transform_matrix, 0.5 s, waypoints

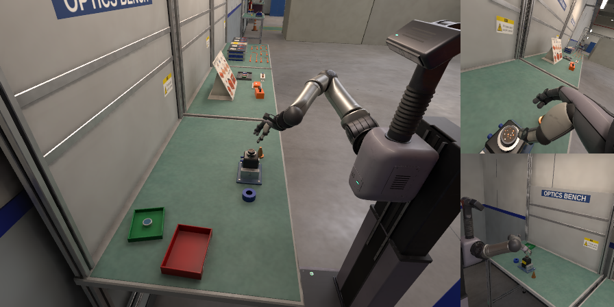R 443 -254 182, 52 5 -85, 11 -99 1, 50, tips 12 8 105, 20 70 105, 5 71 105, -8 34 55. Base. Camera 525 667 710, 3 -83 -56, -100 -5 3
matrix: 0.849 0.106 0.518 0.443 0.094 -0.994 0.049 -0.254 0.520 0.007 -0.854 0.182; gripper: 0.050; thumb: 0.012 0.008 0.105; index: 0.020 0.070 0.105; middle: 0.005 0.071 0.105; ring: -0.008 0.034 0.055
base: 0.000 0.000 0.000

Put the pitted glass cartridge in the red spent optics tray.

matrix: 0.841 0.156 0.518 0.452 0.130 -0.988 0.086 -0.227 0.525 -0.005 -0.851 0.163; index: 0.020 0.071 0.105
